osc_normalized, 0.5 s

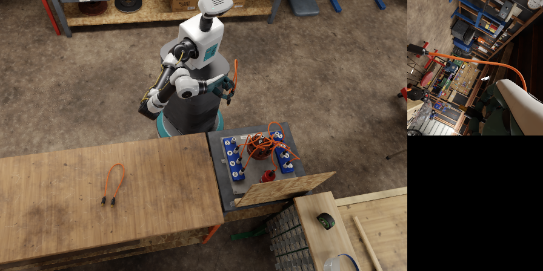R 457 -221 1322, 89 42 -19, -42 91 4, 2, tips 18 35 106, 18 60 107, 6 45 63, -10 43 56, -22 42 51. Base. Camera 864 -892 2387, -28 36 -89, 65 75 10

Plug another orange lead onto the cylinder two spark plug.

[-0.004, -0.022, -0.006, 0.005, -0.001, 0.000, 1.00, 0.000, 0.000, 0.000, 0.000, 0.000, 0.000, 0.000, 0.000, 0.000, 0.000, 0.000, 0.000, 0.000, 0.000, 0.000, 0.017, 0.179, -0.050]
